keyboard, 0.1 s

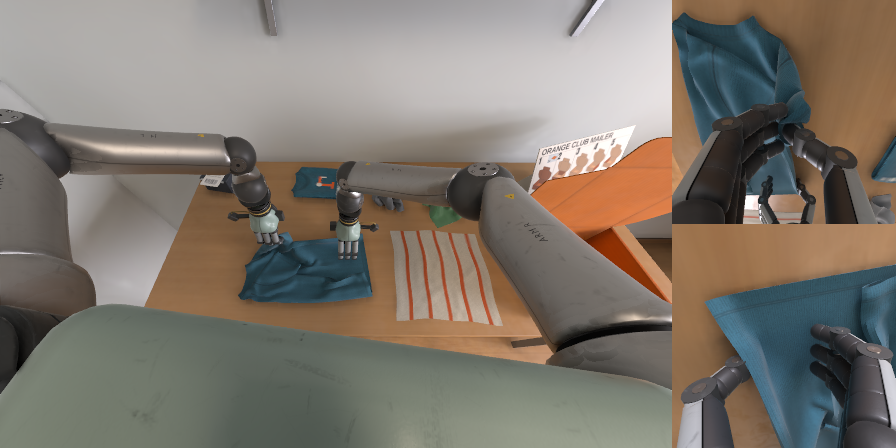R 39 719 361, 0 99 -14, 1 -14 -99, 56, tips 0 -37 145, 23 36 147, 0 36 147, -23 36 147. L -196 621 350, 0 100 0, 3 0 100, 0, tips 0 7 143, 23 -5 145, 0 -11 146, -23 -5 145. Base. Head 7 57. Camera 1564, 0 84 54, 100 0 0

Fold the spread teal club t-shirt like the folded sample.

R> d6 f1 w1 x1
